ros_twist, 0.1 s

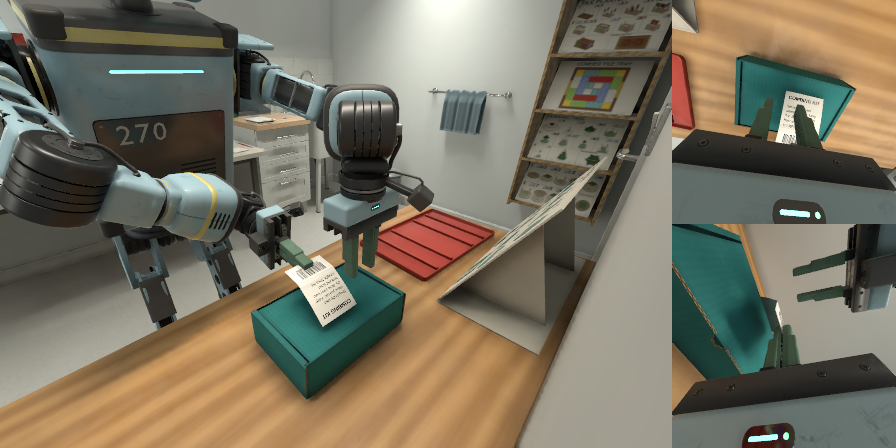R 503 45 135, 99 -3 -15, 15 -1 99, 0. L 595 84 164, 0 1 -100, -3 -100 -1, 30. Base. Camera 854 -231 442, -63 63 -45, 71 71 1

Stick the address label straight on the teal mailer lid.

right_twist: {linear: {x: 0.000, y: 0.000, z: 0.000}, angular: {x: 0.00, y: 0.00, z: 0.00}}
right_gripper: {position: 0.000}
left_twist: {linear: {x: 0.000, y: 0.000, z: 0.000}, angular: {x: 0.00, y: 0.00, z: 0.00}}
left_gripper: {position: 0.030}
cmd_vel: {linear: {x: 0.000, y: 0.000}, angular: {z: 0.00}}
